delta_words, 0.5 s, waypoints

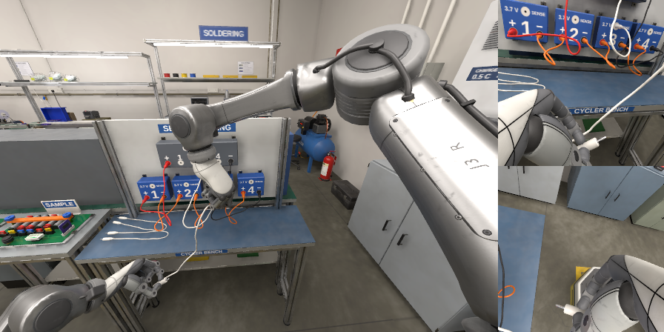R -103 307 385, -36 91 21, 81 41 -41, 0, tips 18 41 122, 19 61 123, 7 48 68, -11 47 60. L -268 542 298, 66 74 10, 15 -1 -99, 0, tips 18 -40 122, 20 -61 123, 7 -47 73, -11 -44 65. Base. Camera 1339, 0 44 90, 100 0 0

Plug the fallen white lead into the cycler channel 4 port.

R left 6 up 27 away 76 tipaway 10 ccw 11 tipright 10t504530482i506472481m500500500r500500500 L right 51 down 54 away 24 ccw 2 tipleft 3t501495498i500505498m500500500r500500500
